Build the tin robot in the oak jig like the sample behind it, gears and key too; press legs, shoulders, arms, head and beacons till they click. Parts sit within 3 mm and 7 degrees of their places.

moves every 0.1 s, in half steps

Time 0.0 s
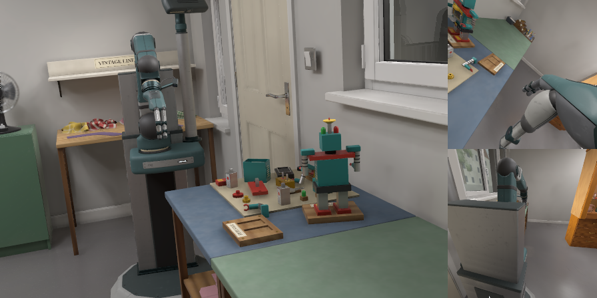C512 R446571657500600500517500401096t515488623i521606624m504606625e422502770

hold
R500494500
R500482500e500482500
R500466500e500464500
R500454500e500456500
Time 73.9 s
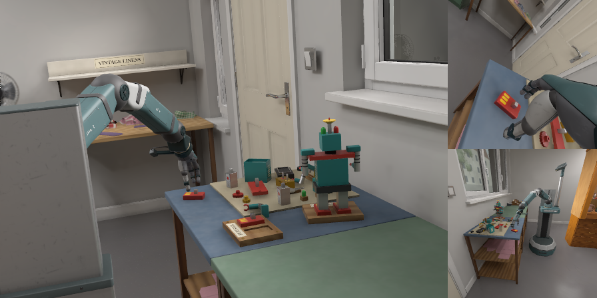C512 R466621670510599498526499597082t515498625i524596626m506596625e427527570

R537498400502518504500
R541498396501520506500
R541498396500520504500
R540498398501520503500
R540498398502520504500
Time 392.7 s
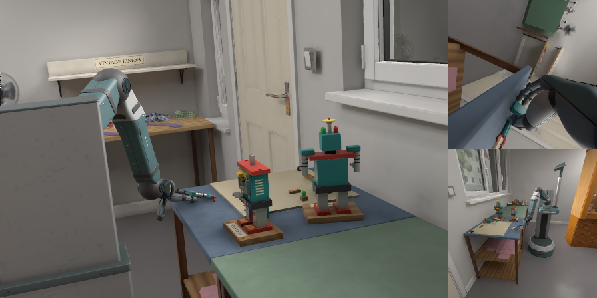C512 R462632666578541547447502585030t515524625i524569626m506570626e426526583

Rt500505500i500494500m500494500
Rt500505500i500494500m500494500
Rt500505500i500494500m500494500
Rt500499500i500498500m500494500
Rm500497499
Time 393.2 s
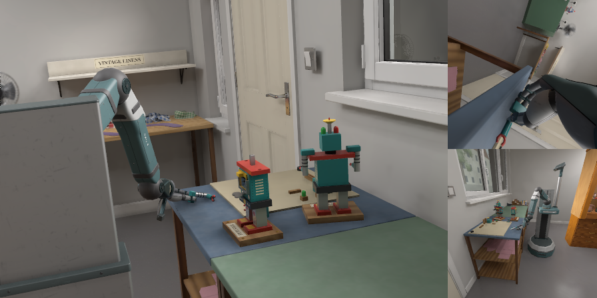C512 R462632666578541547447502585020t515528625i524563626m506563626e426526582

Rt501508498i499495499
Rt501516496i499493498m500496498
Rt502520494i498491497m500494497
Rt502518495
R501486498i498491497m499493497
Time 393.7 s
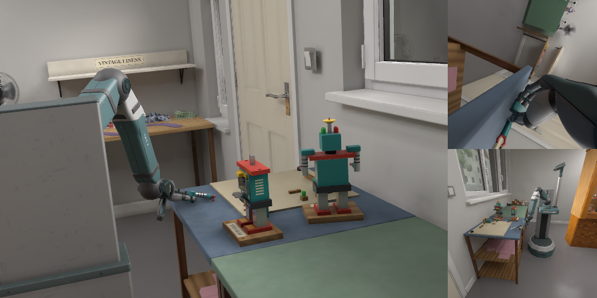C512 R462632666578541547447502585017t515530624i524562626m507562625e426526582

R502460497501502503500
R509434487500506507500
R520416470498510513500
R529408457499514519500
R531406451500518522500
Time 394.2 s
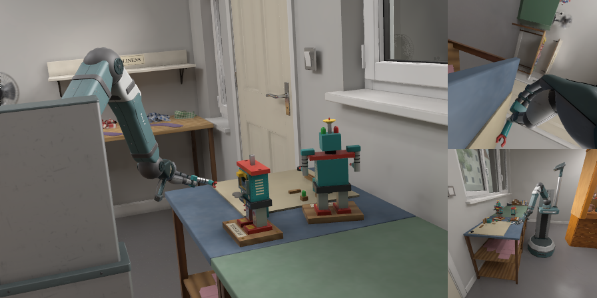C512 R466614660577549542453498588017t515530624i524562626m506562625e424510571

R534406451500520522500
R534406451500520522500
R536406452500520522500
R536406452500520522500
R537406450501522523500
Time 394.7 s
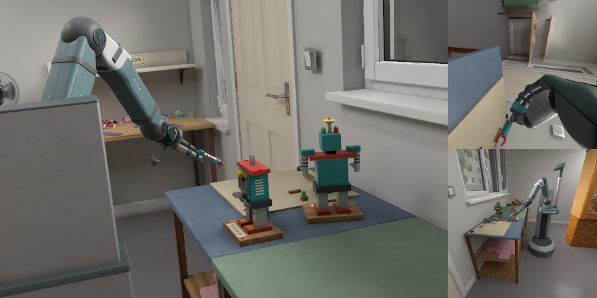C512 R474589647571564528471490595017t515530624i524562626m506562625e420493549

R537406450502522521500
R535404449501522520500
R535406449501522520500
R538412448502524521500
R540424445503528524500
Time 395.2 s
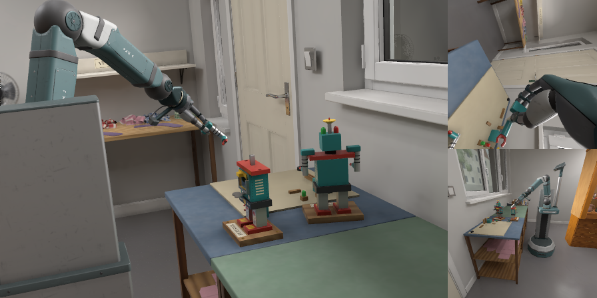C512 R483564632561578515495485599017t515530624i524562626m506562625e413485530

R541442443503528524500
R542464442504530522500
R544482440505530521500
R542494442505530521500
R542500442505530521500
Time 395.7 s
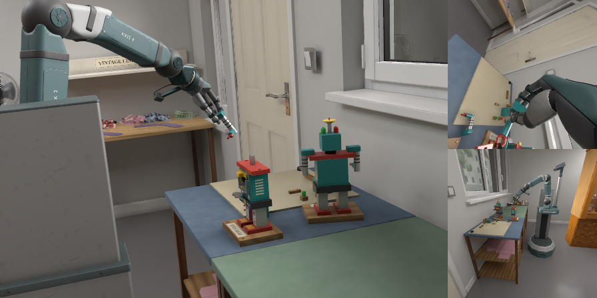C512 R493556617546589504525482595017t515530624i524562626m506562625e411483522

R542504442505530521500
R541504441505532521500
R540502442506532519500
R540502442506532519500
R540504442506532519500
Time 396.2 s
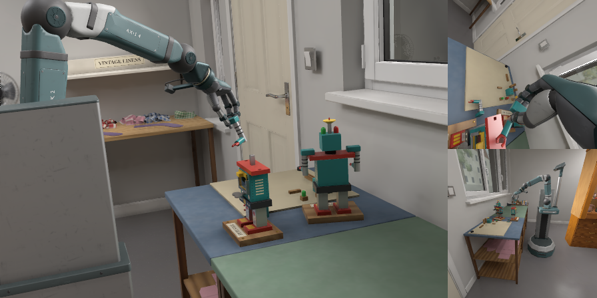C512 R502557601528596499555485582017t515530624i524562626m506562625e411483521

R540504442508532517500
R540502442506532516500
R538502441506532516500t501517495i499490497
R538504441506532516500
R538504441509532516500
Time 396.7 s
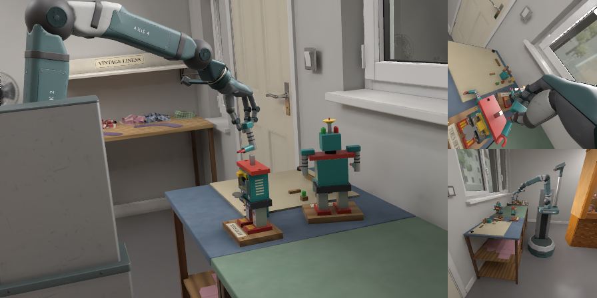C512 R511558586511599500579491560017t514530624i524561626m506562625e414483520

R538502441509532516500
R538502441507532515500
R535504442508532513500
R531504451506528512500
R524502461506522509500
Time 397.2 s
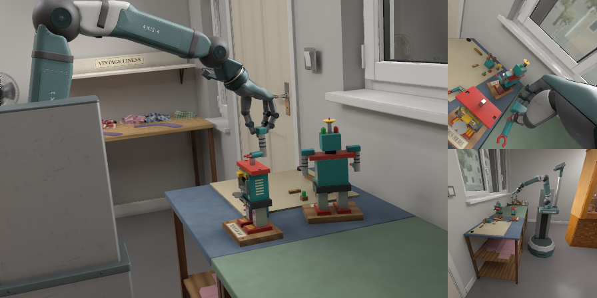C512 R520559573499600507594499534017t514530624i524561626m506562625e418484520

R515502474504514505500
hold
hold
hold
hold
B501500500
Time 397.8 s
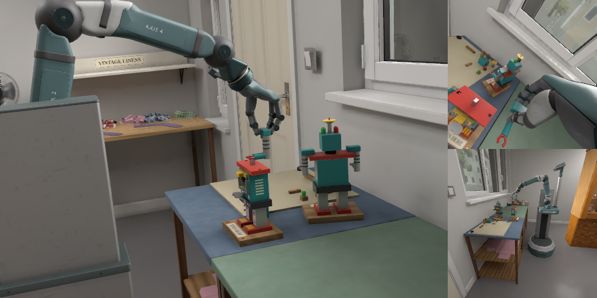C512 R522559569497600509596501528017t514530624i524561626m506562625e419484519

B508500500
B518500500
B522500500
B515500500
hold
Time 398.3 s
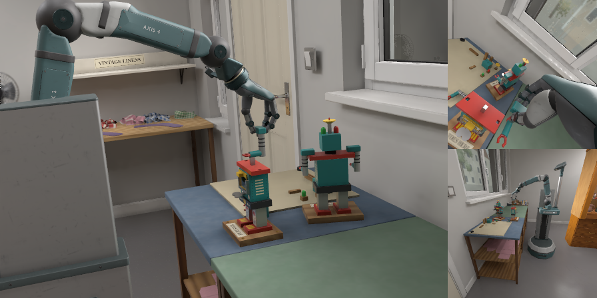C512 R520559577497600508596501528017t514530624i524561626m506562625e416484527

hold
hold
hold
hold
hold
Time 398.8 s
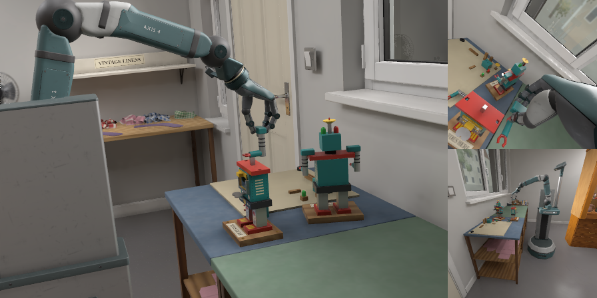C512 R520559576497600509596501528017t514530624i524561626m506562625e417484526

Rt503517495
hold
hold
R497526493501502498500
R495554487504504498500
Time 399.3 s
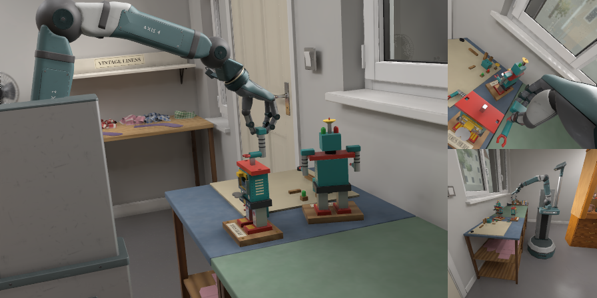C512 R520561576497600509596500528017t515530624i524561626m506562625e417484526

R495562489504504498500
R499556494501502498500
R501552498
R500548500
R498540506
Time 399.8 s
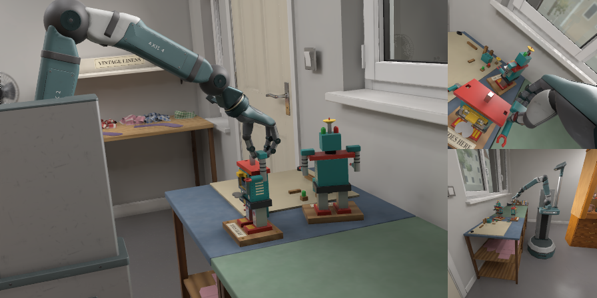C512 R519577575499599510597499526017t515530624i524561626m506562625e421485528

R496530509502500501500
R498516506
hold
hold
hold
R500502500
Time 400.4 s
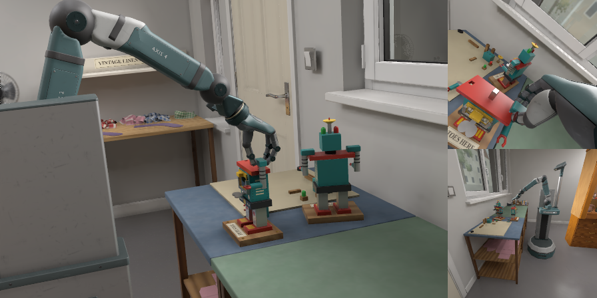C512 R519581576498599511597499526017t515530624i524561626m506562625e422486529

R500504500
R500506500
R500506500
hold
hold
hold
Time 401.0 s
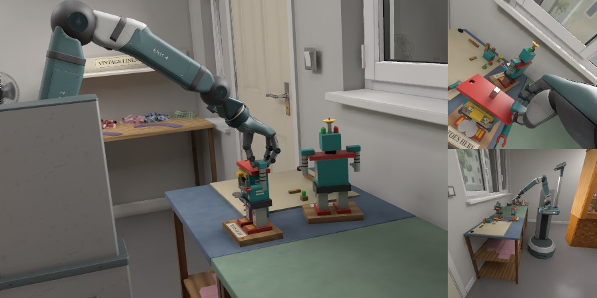C512 R519582576498599511597499526017t515530624i524561626m506562625e423486529

R500506500
R500510500
hold
R500502500
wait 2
Rt501509498i499495498m500497499
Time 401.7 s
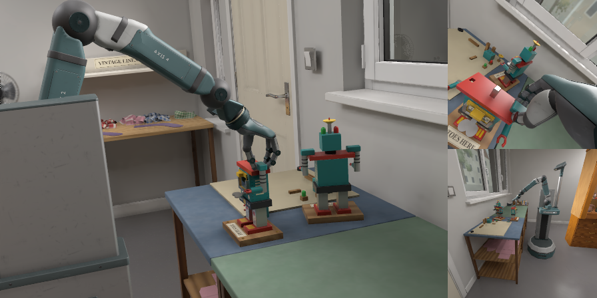C512 R519583576498599511597499526017t515530624i524561626m506562625e424486529

Rt501500500i500499500m500499500
Rt500498500i500502500m500502500
Rt500496500i500504500m500504500
Rt500495500i500508500m500507500
Ri500506500m500505500
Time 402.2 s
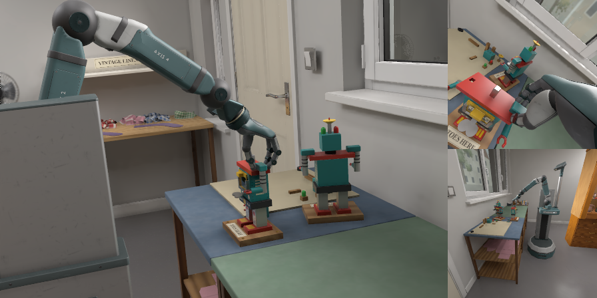C512 R519583576498599511597499526026t515526625i524566626m506566626e424486529

Rt500499500m500502500
Ri499500500
R498490499
R498470499
R500460500
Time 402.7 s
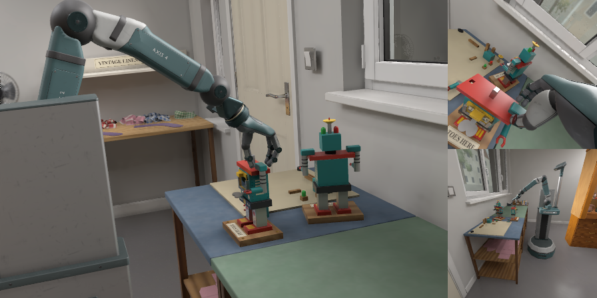C512 R519581576498599511597499526029t515524625i523569626m506569626e422486529

R500462500
R500472500
hold
hold
hold
Rt500496500i500505500m500505500
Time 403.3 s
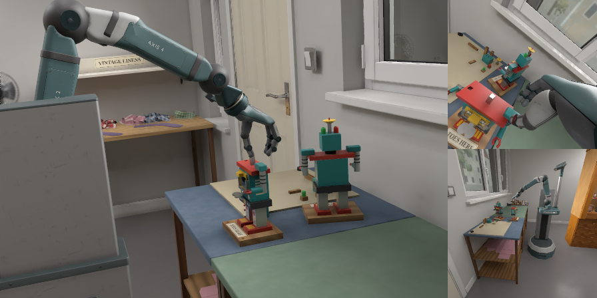C512 R519575576498599511597499526029t515524625i523569626m506569626e420485528

Rt500495500m500506500
hold
hold
hold
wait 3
R498500503498498499500
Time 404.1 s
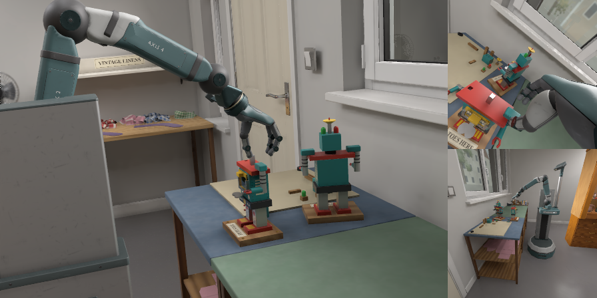C512 R519575576498599511597499526039t515520625i523574626m506574626e420485528

R487500515499490494500
R472500530497482491500
R463500540495476487500
R458500547496474485500
R459502545496474485500
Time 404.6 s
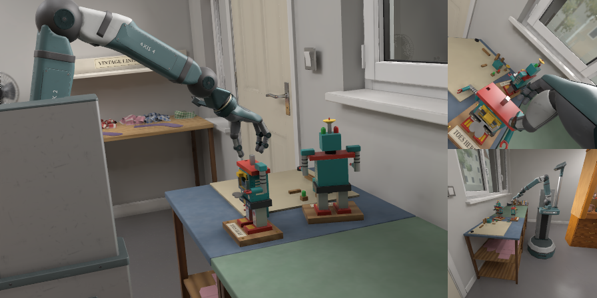C512 R512575584506599508590491542039t515520625i523574626m506574626e415484527

R465504537496478488500
R479514524498486492500
R489524512
R494526505
R496524502
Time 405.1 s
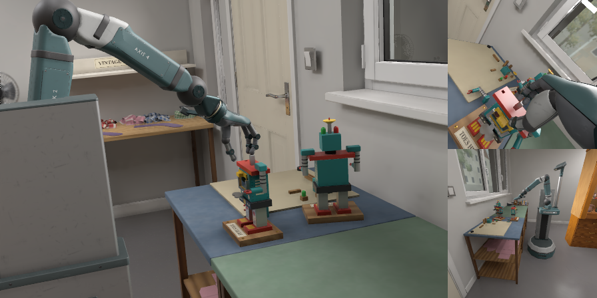C512 R507578589513599507584485552039t515520625i523574626m506574625e414484528

R494528501
R494534501
R494538501m501500503
R494540501
R494540501m501500505
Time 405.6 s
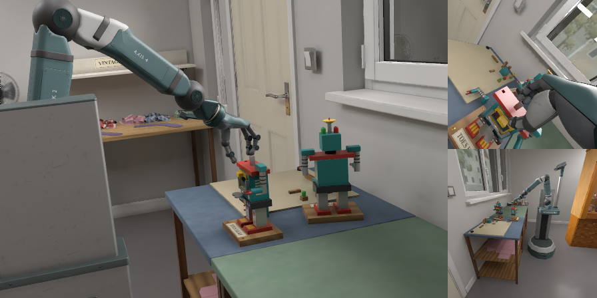C512 R507579589516598509584482552040t515520625i523574626m506575622e415484528

hold
R493532503m500500506
R493522503m500501507
R495514504
R498508503
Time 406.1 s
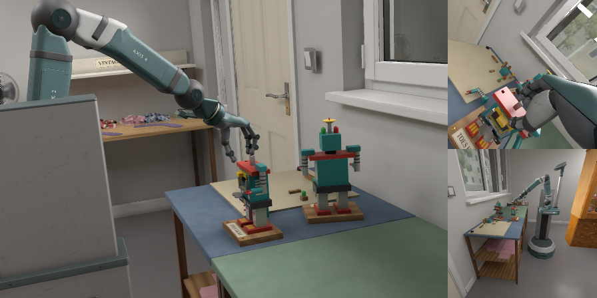C512 R507578589516598509584482552040t515519625i523574626m506574626e414484528

R499504504
R499500504
R498492503
R498482503
R499472502m500500498
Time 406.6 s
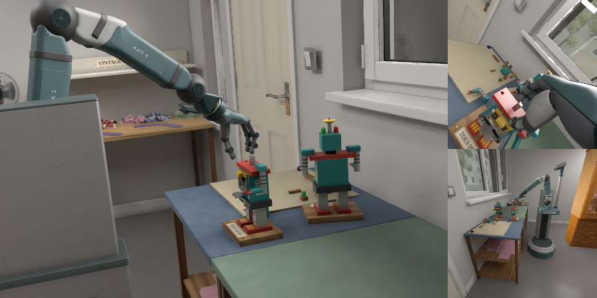C512 R507576589512599507584486552040t515519625i523574626m507575629e413484527

R500470500m500499497
R502480501
hold
hold
hold
hold
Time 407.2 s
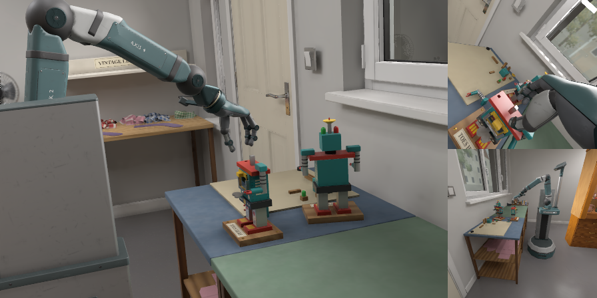C512 R507572589512599507585486552039t515519625i523574626m507574626e411483526

R501502496
R508514474500506500500
R514528451500512500500
R516536445500512500500
R516536453500510500500
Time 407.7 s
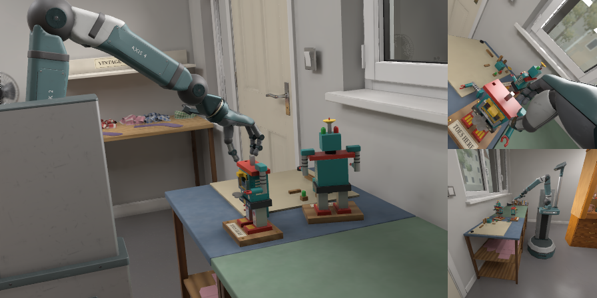C512 R510578580512599506588486545040t515519625i523574626m507574626e412483526

R510532471500506500500
R504528488
R499524497
R496526499m500501500
R494530501
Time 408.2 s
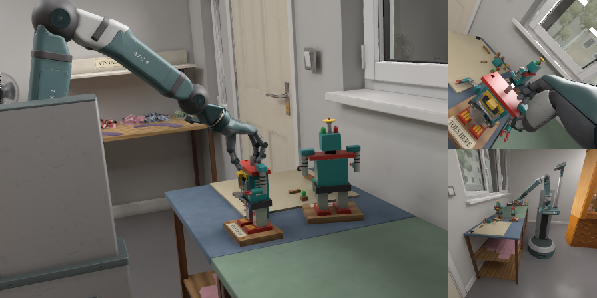C512 R511582577515599507589484543039t515519625i523574626m506574623e415484527

R496534502m500501502
R495532504
R495528504m500502505
R493522503
R496516502m501502506
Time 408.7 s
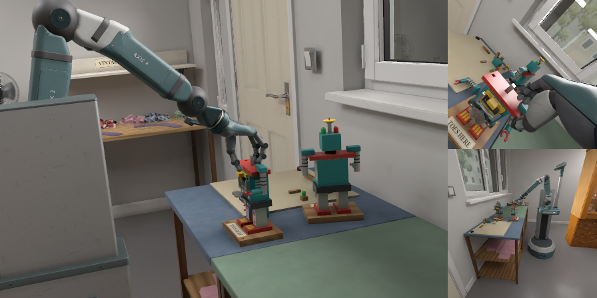C512 R511582577516599507588483543039t515519625i523574626m506574623e415484527

R499510502m501502506
R499504502
R498502503498500506500m500503504
R498500503
R499492502m500504502
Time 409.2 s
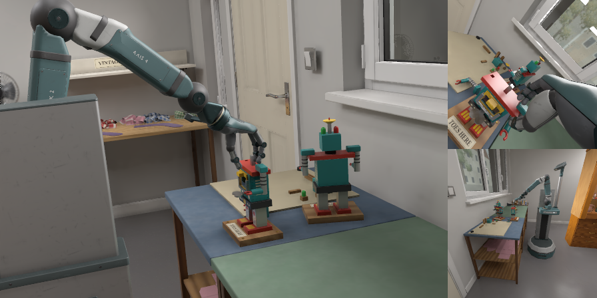C512 R511581577513599506589485543040t515519625i523574626m507574628e414484526

R501480503m500503501
R501470503m500500498
R500470500m500498497
R500482500
hold
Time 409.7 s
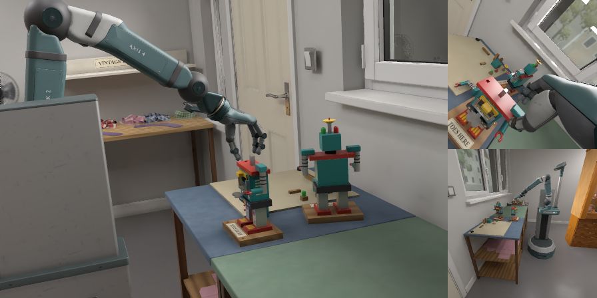C512 R511575577513599506589486543040t515519625i523574626m507575626e411483525

Rm500500499
hold
R502500497t500501500i500499500m500499500
R516500477498504499500
R533500455497508498500
R549498436494512498500
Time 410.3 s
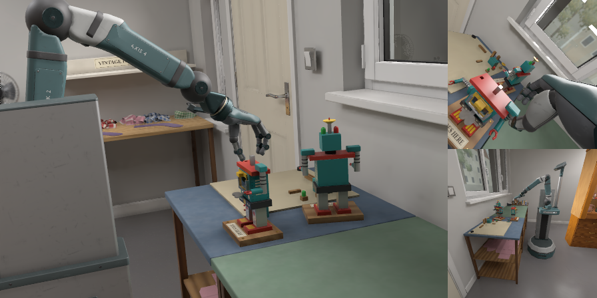C512 R514575572514599504590486541038t515520625i523573626m507574626e412483525

R557498428494512498500
R560498423493512495500
R560498420492512497500
R558498419492512497500
R558498419492512497500
